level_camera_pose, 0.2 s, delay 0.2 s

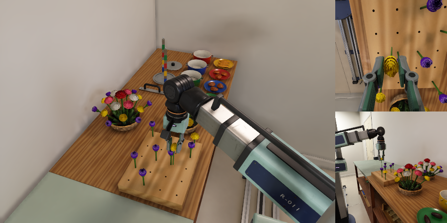R 28 630 574, -4 99 -10, -94 0 34, 22. Camera 773, 1 64 77, 100 -1 0
R507657394496599490406500534022

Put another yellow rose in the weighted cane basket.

R519648419493599488407498538021
